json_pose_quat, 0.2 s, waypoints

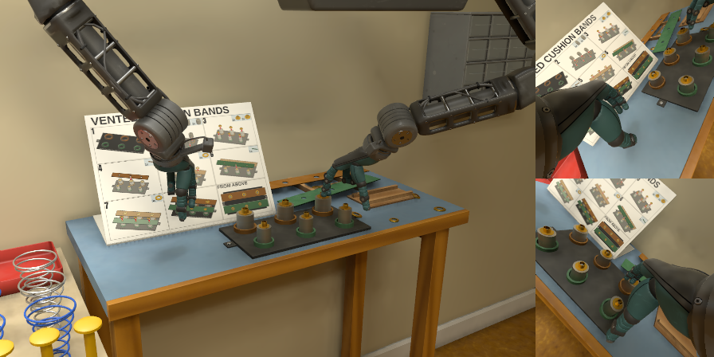R 138 -53 74, 4 2 -100, 90 43 4, 96, tips 15 -12 123, 24 105 124, 6 106 125, -10 40 66. L 112 332 110, -1 -1 -100, -94 34 0, 51, tips 15 -14 125, 24 -80 125, 7 -80 125, -10 -40 66. Base. Camera -888 511 500, 89 -32 -31, -34 -94 0
{"right": {"position": [0.138, -0.053, 0.074], "rotation": [0.011, 0.534, 0.845, 0.016], "gripper": 0.096, "thumb": [0.015, -0.012, 0.123], "index": [0.024, 0.105, 0.124], "middle": [0.006, 0.106, 0.125], "ring": [-0.010, 0.040, 0.066]}, "left": {"position": [0.112, 0.332, 0.110], "rotation": [0.005, 0.575, -0.818, 0.003], "gripper": 0.051, "thumb": [0.015, -0.014, 0.125], "index": [0.024, -0.080, 0.125], "middle": [0.007, -0.080, 0.125], "ring": [-0.010, -0.040, 0.066]}, "base": [0.000, 0.000, 0.000]}

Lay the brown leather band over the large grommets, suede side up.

{"right": {"position": [0.142, -0.054, 0.077], "rotation": [0.013, 0.528, 0.849, 0.017], "thumb": [0.015, -0.007, 0.124], "index": [0.024, 0.098, 0.124], "middle": [0.006, 0.100, 0.125]}, "left": {"rotation": [0.005, 0.578, -0.816, 0.004], "gripper": 0.052, "thumb": [0.015, -0.013, 0.125], "ring": [-0.010, -0.040, 0.065]}}
